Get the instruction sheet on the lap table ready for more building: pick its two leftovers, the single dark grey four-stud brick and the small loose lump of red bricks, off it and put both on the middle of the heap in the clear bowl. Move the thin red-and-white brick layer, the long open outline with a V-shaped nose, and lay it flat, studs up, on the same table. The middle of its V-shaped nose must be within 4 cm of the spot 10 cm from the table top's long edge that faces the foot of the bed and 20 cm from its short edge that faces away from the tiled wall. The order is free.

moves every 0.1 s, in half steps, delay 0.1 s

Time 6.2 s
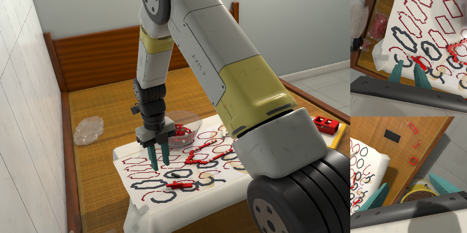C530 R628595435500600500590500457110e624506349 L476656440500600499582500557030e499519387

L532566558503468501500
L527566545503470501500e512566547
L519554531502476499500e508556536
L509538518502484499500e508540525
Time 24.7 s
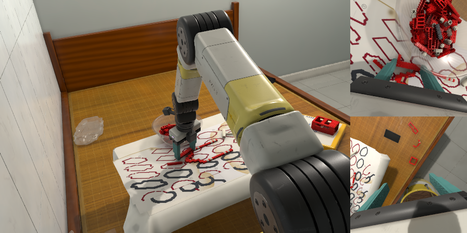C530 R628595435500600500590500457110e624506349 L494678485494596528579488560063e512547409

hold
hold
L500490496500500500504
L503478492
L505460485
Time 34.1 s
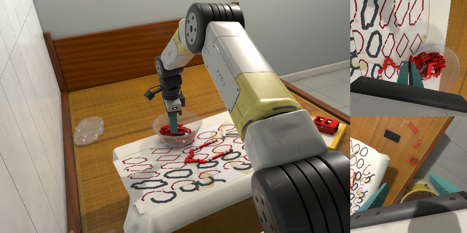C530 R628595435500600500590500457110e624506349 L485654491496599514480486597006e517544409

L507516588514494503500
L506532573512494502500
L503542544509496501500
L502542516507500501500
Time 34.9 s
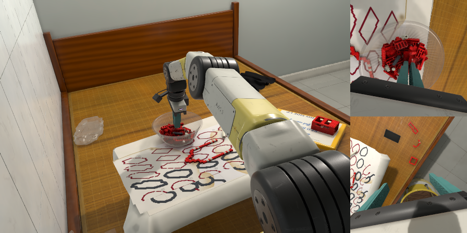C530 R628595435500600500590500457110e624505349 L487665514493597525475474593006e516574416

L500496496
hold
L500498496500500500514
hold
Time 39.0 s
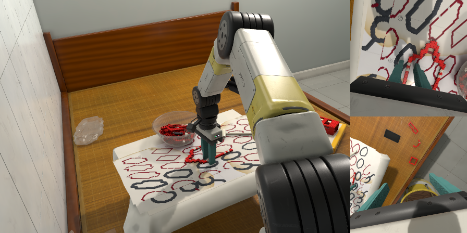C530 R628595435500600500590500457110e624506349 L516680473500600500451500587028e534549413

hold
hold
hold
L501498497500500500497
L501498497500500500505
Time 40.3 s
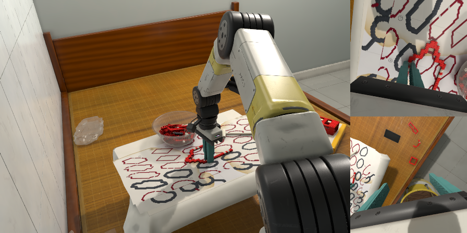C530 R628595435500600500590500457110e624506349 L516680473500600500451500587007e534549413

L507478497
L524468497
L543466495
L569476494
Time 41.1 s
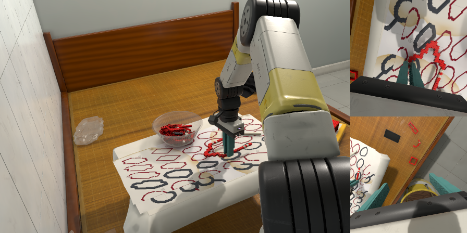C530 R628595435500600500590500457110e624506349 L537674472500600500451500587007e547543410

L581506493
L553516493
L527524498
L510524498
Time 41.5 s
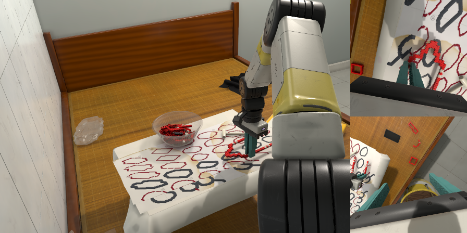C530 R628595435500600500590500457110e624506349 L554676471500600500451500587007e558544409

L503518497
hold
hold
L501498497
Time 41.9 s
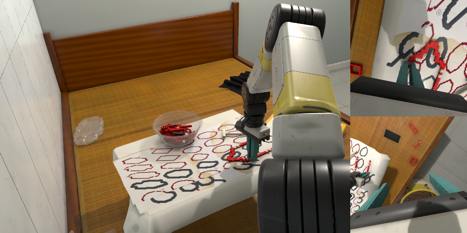C530 R628595435500600500590500457110e624505349 L555680471500600500451500587007e559547410

hold
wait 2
L499498498501498502519
hold
L501498497500500500500
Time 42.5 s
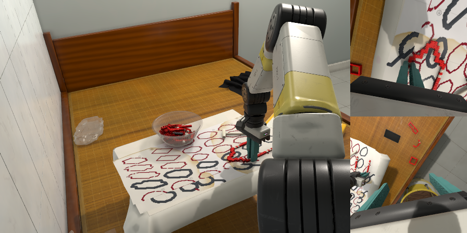C530 R628595435500600500590500457110e624506349 L555680471500600500450500587007e559548410

hold
hold
hold
hold
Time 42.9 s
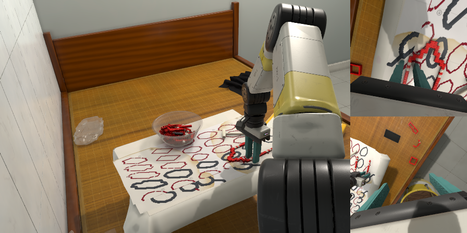C530 R628595435500600500590500457110e624506349 L555680471500600500451500587026e559548410

hold
L499492498
L499484498
L501470497
L502450495
L500432489500500500523
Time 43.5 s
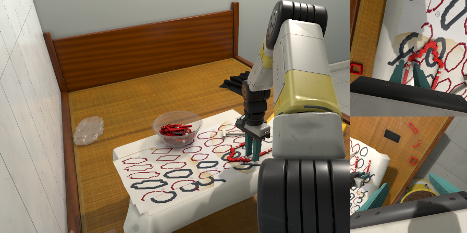C530 R628595435500600500590500457110e624506349 L555677471500600500451500587026e559545409

L498420479
L497420476500500500539e492440471
L499430477
L499446481498500501523
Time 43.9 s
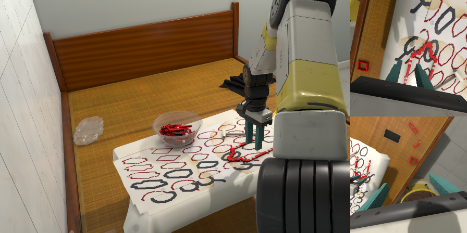C530 R628595435500600500590500457110e624506349 L555661467500600501451500587047e558532403

L498464486
L499482492
L500492496500500500500
hold
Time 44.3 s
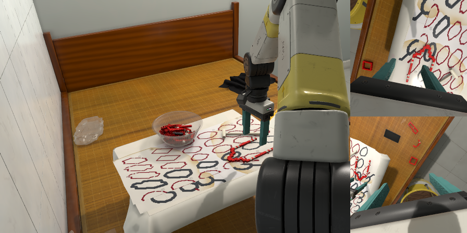C530 R628595435500600500590500457110e624506349 L555653464500600500451500587070e558525399

hold
hold
hold
hold
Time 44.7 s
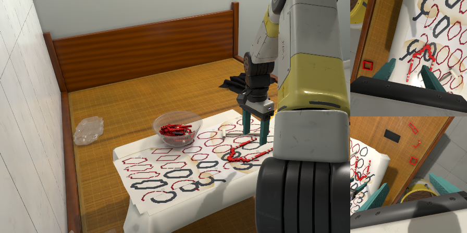C530 R628595435500600500590500457110e624506349 L555653464500600500451500587070e558525399

hold
hold
hold
hold
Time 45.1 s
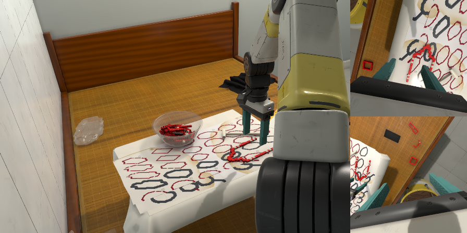C530 R628595435500600500590500457110e624506349 L555653464500600500451500587070e558525399

done
